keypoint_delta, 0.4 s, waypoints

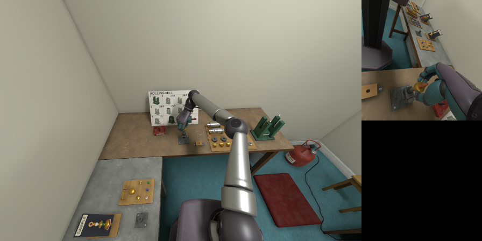R 26 652 564, 0 100 1, -62 0 -78, 25, tips 15 27 125, 24 68 125, 6 67 126, -10 41 66, -21 39 60. Base. Camera 1612, 0 71 70, 100 0 0

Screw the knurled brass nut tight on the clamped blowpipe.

R499500500487499487515499509t500507498i499497499m500496499r500500499l500500500 B500500500
